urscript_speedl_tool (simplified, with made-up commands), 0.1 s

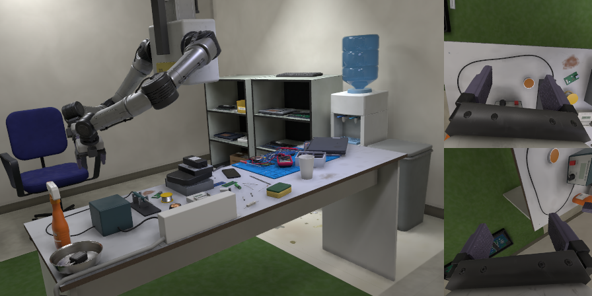R -647 365 1657, 21 91 -37, 43 -42 -80, 94. L -548 384 1477, -21 90 37, 88 1 48, 80. Base. Camera 1338, -2 24 97, 100 7 0

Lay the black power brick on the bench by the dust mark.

right: speedl(in_tool([0.000, 0.000, 0.000, 0.00, 0.00, 0.00]), a=5)
right: rq_move(0)
left: speedl(in_tool([0.000, 0.000, 0.000, 0.00, 0.00, 0.00]), a=5)
left: rq_move(37)
set_base([-0.298, 0.018, 0.10])
